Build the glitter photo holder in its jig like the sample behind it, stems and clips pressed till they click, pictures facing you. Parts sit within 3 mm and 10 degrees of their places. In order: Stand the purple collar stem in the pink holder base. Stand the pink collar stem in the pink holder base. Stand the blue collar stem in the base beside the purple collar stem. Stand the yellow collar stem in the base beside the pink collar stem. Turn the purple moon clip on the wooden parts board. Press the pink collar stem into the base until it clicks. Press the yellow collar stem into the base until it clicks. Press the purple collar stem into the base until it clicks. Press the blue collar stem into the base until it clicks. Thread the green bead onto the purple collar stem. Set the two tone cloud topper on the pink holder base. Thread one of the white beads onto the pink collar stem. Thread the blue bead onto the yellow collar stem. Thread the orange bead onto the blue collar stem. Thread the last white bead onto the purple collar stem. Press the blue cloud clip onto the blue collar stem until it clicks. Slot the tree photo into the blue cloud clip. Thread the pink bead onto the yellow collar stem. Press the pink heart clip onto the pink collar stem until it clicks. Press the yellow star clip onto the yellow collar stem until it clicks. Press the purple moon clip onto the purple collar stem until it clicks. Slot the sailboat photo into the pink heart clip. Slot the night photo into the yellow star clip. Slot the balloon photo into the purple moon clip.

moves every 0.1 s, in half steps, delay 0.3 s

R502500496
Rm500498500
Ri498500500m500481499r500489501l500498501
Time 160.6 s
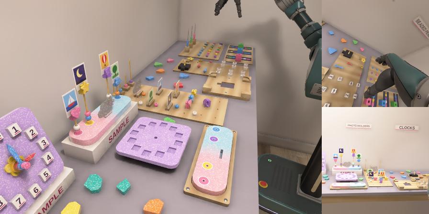C531 R579540538500600500415500552096t515488623i521606624m504606625r487607622l472604602e663525569

Ri496500500m500456485r500458494l502476507
R499498497i495500500m502445462r502437467l506446496
Rm502460457r503450448l507440468
Ri498500500m502483470l505462455
Rl501489465
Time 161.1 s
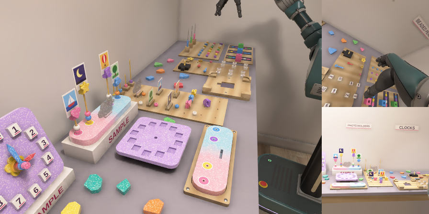C531 R579540538500600500415500552091t515488623i519605624m504583622r487589622l472597606e663525569

Rm500499494l500500486
Rm500500495r500501495l500501494
B501502503
B503509511
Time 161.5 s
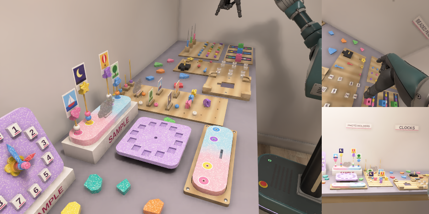C531 R579540538500600500415500552071t515488623i516605624m506544579r490539571l479538566e663525569

B507519523
B510529536
B513538547
R500500496 B515546556
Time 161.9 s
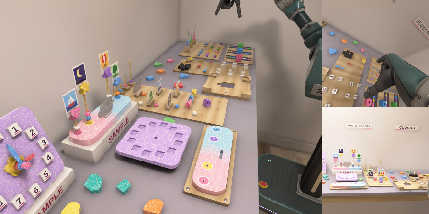C531 R577540536500600500414500551072t515488623i515605624m506544574r490540566l478539560e661525568

B517553563
B519558570
B519562575
B520564579
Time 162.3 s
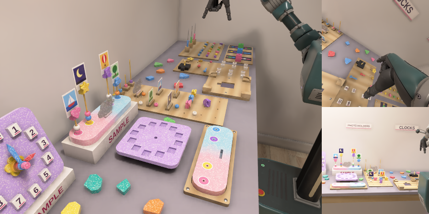C531 R557540511500600500408500540072t515488623i515606624m506544574r490540566l479539560e635525553

B520566581
B520566581
B519565579
B518562575
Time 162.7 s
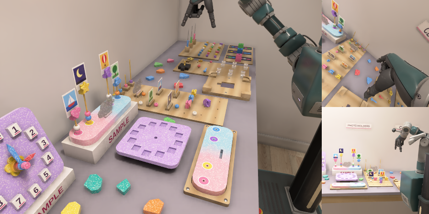C531 R530540464500600500402500519072t515488623i515606624m506544574r490540566l479539560e598525522

B518557570
B516551563
B515544555
B512536545
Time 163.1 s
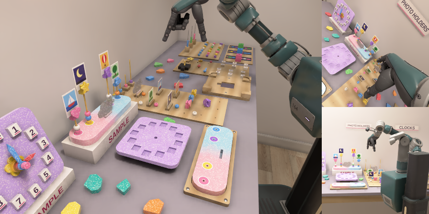C531 R513540408500600500400500496072t515488623i515606624m506544574r490540566l479539560e566525481

B510527534
B507518523
B503509511
hold
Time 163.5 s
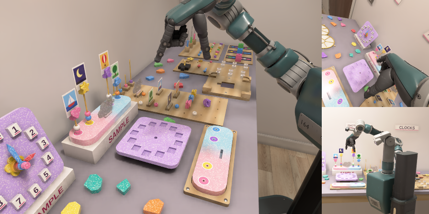C531 R510540367500600501402500480072t515488623i515606624m506544574r490540566l479539560e550525448

hold
hold
hold
hold
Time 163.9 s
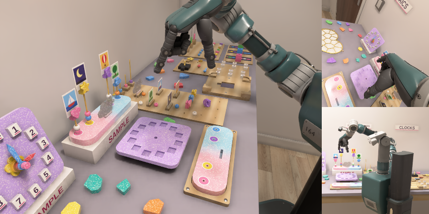C531 R510540356500600501403500476072t515488623i515606624m506544574r490540566l479539560e547525438

hold
hold
hold
hold
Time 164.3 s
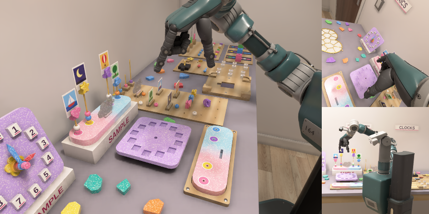C531 R510540357500600500403500476072t515488623i515606624m506544574r490540566l479539560e547525439

R503494497
R503488497e498490501
R504480499e498480501
R502472499e499472503
R502466499e498466501
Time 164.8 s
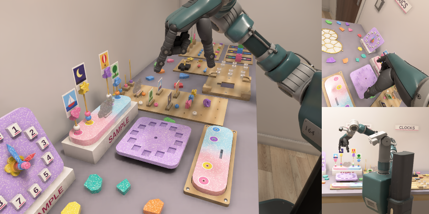C531 R510539356500600500403500476072t515488623i515606624m506544574r490540566l479539560e547525438

R504458499e498460501
R504452499e500456500
R502446499e501454497
R501446497e501454496
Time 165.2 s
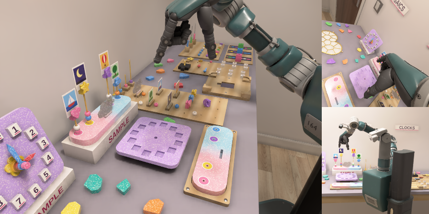C531 R510534356500600500403500476072t515488623i515606624m506544574r490540566l479539560e547519438

R503452497e499458498
R504458499e498460501
R504458499e499460503
R502456499e498458501
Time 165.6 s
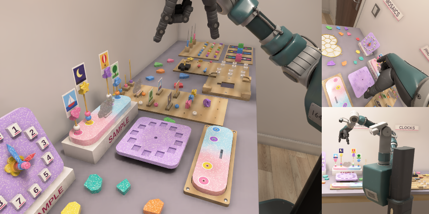C531 R510523356500600500403500476072t515488623i515606624m506544574r490540566l479539560e547509438

R502456499e500458500
R504458499e500460500
R504460499e498462501
R503458497e498460501
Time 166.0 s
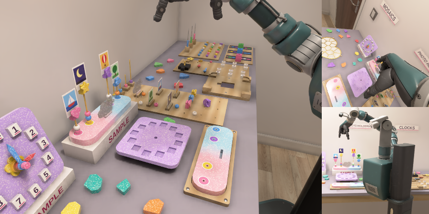C531 R510514356500600500403500476072t515488623i515606624m506544574r490540566l479539560e547500438

R501458497e498458501
R504454499e500456500
R504456499e500458500
R504458499e498460501
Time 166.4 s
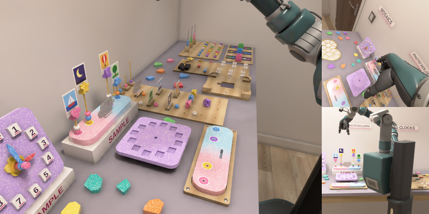C531 R510505356500600500403500476072t515488623i515606624m506544574r490540566l479539560e547492438

R503456497e498458501
R503456497e498458501
R504454499e500458500
R504456499e500460500
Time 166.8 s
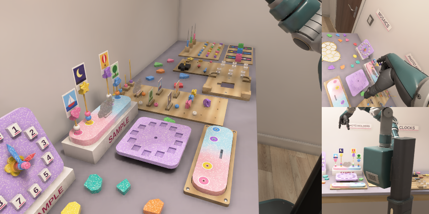C531 R510496357500600500403500476072t515488623i515606624m506544574r490540566l479539560e547482438

R504458499e498460501
R504458499e498460501
R502460499e498460501
R502458499e500460500
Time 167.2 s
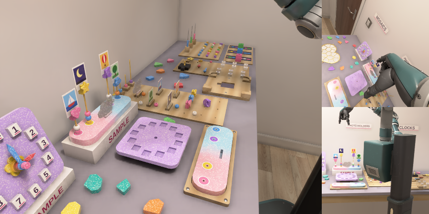C531 R510487356500600500403500476072t515488623i515606624m506544574r490540566l479539560e547473438

R503460497e498462501
R503456497e500460500
R503460497e498460501
R504456499e498458501
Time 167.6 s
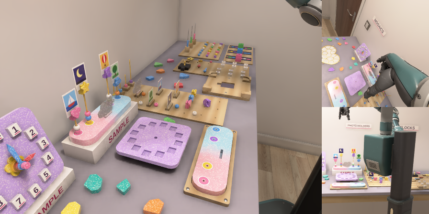C531 R510478357500600500403500476072t515488623i515606624m506544574r490540566l479539560e547465438

R504456499e498458501
R504454499e500458500
R504458499e500460500
R504460499e498462501
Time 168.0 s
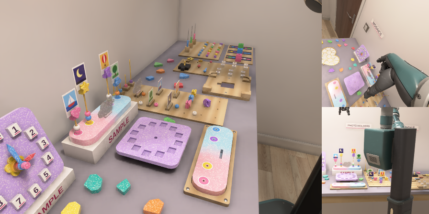C531 R510471356500600500403500476072t515488623i515606624m506544574r490540566l479539560e547456438

R503462497e498462501
R503464497e497462503
R504470499e498464505
R504476499e497474503
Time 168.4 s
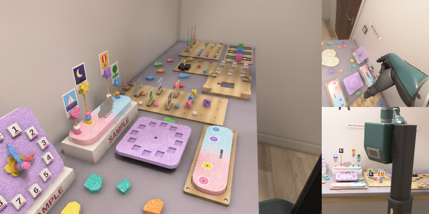C531 R510462357500600500403500476072t515488623i515606624m506544574r490540566l479539560e547447438

R504484499e498486501
hold
hold
hold
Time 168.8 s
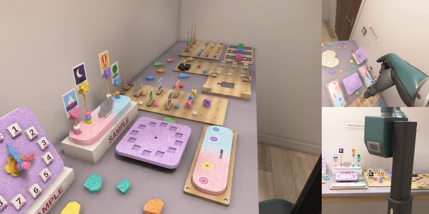C531 R510455357500600500403500476072t515488623i515606624m506544574r490540566l479539560e547439439

hold
R504498499
R497504503
R485518512497502499500
R471534525493504498500
R459548538490504497500e482552543
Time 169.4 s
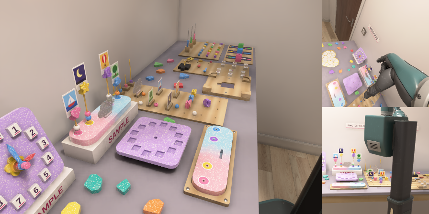C531 R510453357500600500403500476072t515488623i515606624m506544574r490540566l479539560e547439438

R451564552490506495500e479568554
R447580564490508495500e485578563
R446596575488510496500e495586574
R449608587490512497500e507594583
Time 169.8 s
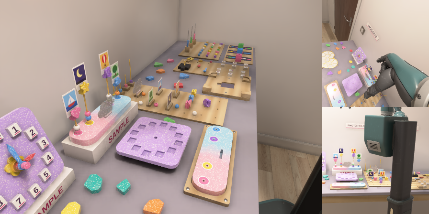C531 R504460361501600496403500477072t515488623i515606624m506544574r490540566l479539560e545445444

R455620599490514497500e519600587
R467626608493516498500e535598590
R480630616497516499500e552594592
R494626619500516500500e566584587
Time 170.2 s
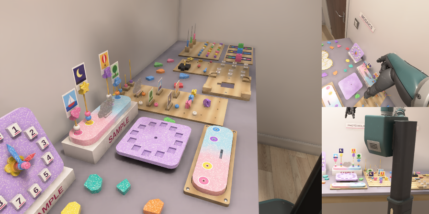C531 R492480377504599488401502484072t515488623i515606624m506544574r490540566l479539560e543463460

R510622620503516501500e576570581
R523612617507516502500
R534598611511514502500
R541584602511510502500
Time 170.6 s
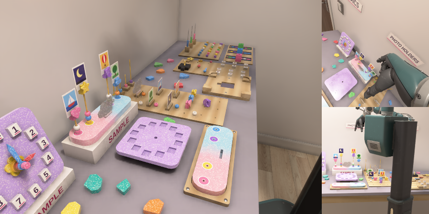C531 R486507401504599484400503495072t515488623i515606624m506544574r490540566l479539560e553482478

R546570592513508502500
R546554579513506502500
R542542563513504500500
R534530547511504500500
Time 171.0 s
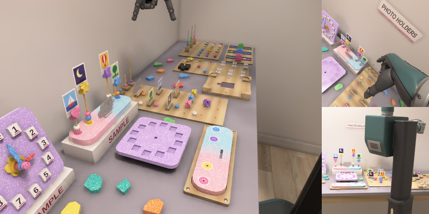C531 R491526423501599489400502505072t515488623i515606624m506544574r490540566l479539560e572489492

R525518533509502501500
R516510520
hold
R504500499
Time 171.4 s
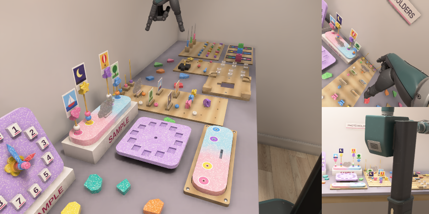C531 R500538440500600498400500509072t515488623i515606624m506544574r490540566l479539560e585489498

hold
hold
hold
hold
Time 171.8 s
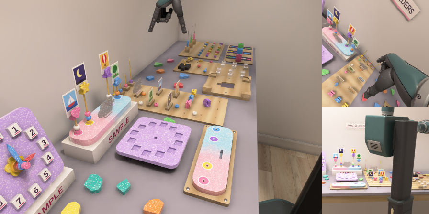C531 R502540443500600500400500509072t515488623i515606624m506544574r490540566l479539560e588488499

R506498498
R506496498
R505496496
hold
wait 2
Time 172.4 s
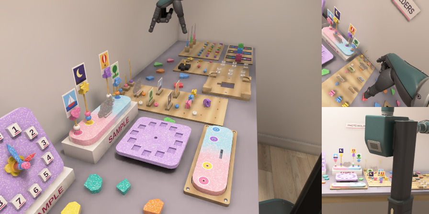C531 R502540443500600500400500509072t515488623i515606624m506544574r490540566l479539560e588488499

E495503
E477511
E448525
E415542
E385557
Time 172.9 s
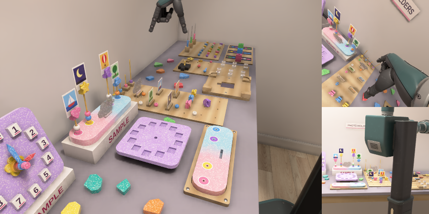C531 R502540443500600500400500509072t515488623i515606624m506544574r490540566l479539560e588488499

E361569
E346576
E340579
E345577
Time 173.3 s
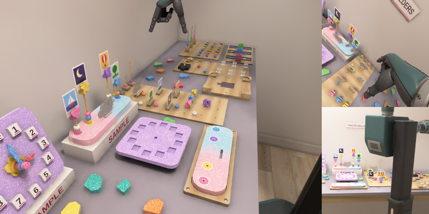C531 R502540443500600500400500509072t515488623i515606624m506544574r490540566l479539560e588488499

E360569
E385557
E416542
E451525
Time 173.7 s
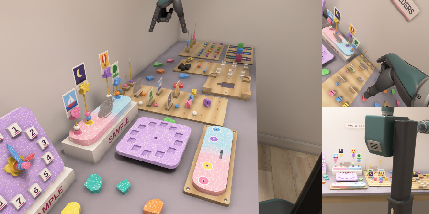C531 R502540443500600500400500509072t515488623i515606624m506544574r490540566l479539560e588488499

hold
hold
hold
hold
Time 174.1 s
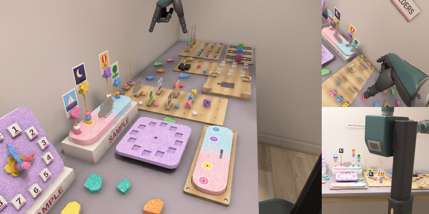C531 R502540443500600500400500509072t515488623i515606624m506544574r490540566l479539560e588488499

hold
hold
R493498505498500500500t500503501i500497501
R482500513496502501500t500509502i500492502
R468506524494502501500t500511501i500489501
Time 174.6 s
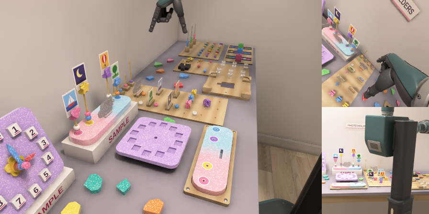C531 R502540443500600500400500509072t515488623i515606624m506544574r490540566l479539560e588488499

R455516534492502501500t500512500i500487500
R441530543490504502500t500510500i500489500
R432538551488504502500t500511500i500488500
R428544551489504504500t500513500i500487500
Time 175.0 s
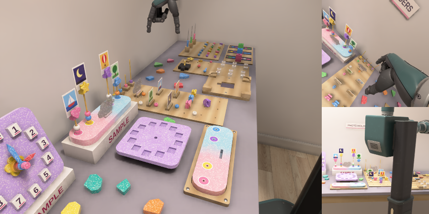C531 R498540446500600497401500510059t515496625i515597626m506544574r490540566l479539560e587488499

R430550551489504504500t500511500i500488500
R434556550487504504500t500510500i500488500
R437560548489504504500t500509500i500488500
R441564545489504504500t500509500i500495500
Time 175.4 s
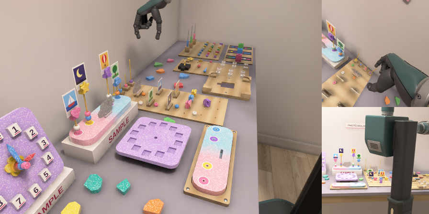C531 R482549457498599488401500513034t515512625i515579625m506544574r490540566l479539560e583490497

R448568538490504504500t500510500i500495500
R460564529492504503500t501510498i501488497m500500499r500500499l500501499
R475556519494502503500t500501500i500498500m501500500
R488542510496502503500t500505499i500495499m501500500
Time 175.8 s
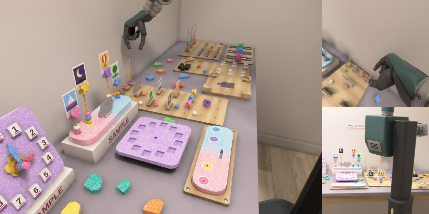C531 R468563467497598479401500515017t515523625i516568626m506543574r490540566l479539560e575494494

R497532505498502502500t501518494i502485494m500500498r500500498l501500498
R500522500t500503499i500498499m499500500r500500501l501500500
R500518498498500500500t499494501i498508502m499500501r500500501
R500512498t499488503i498514504
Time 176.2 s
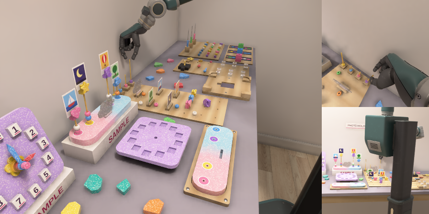C531 R463574470495597476401499517006t516531624i516561624m507543574r490540565l478540559e569500489

Ri499507502m500500501l500500501
Rt500498501
hold
hold
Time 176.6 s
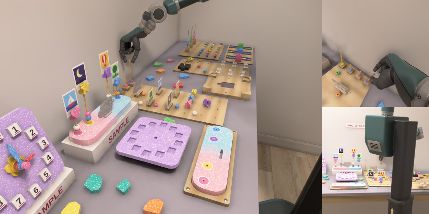C531 R463577471493597475402497517010t515529624i515564625m506544575r490540566l479540559e568502489

hold
hold
hold
hold
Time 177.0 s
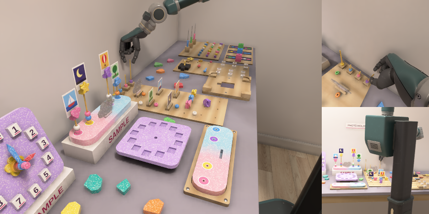C531 R463577471493597475402497518011t515528624i515565625m506544575r490540566l479539560e568502489

hold
R502510498
R502524498e486504490
R504542497502498498500m500500499e488512488
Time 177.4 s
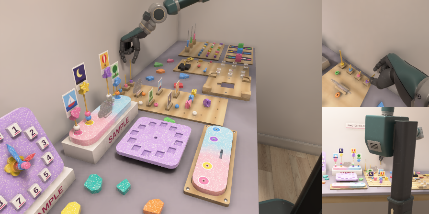C531 R463577471493597475402497518011t515528624i515565625m506544575r490540566l479539560e568502489

R504550497e487522486
R504562497e484530480
R503558495
R504550497
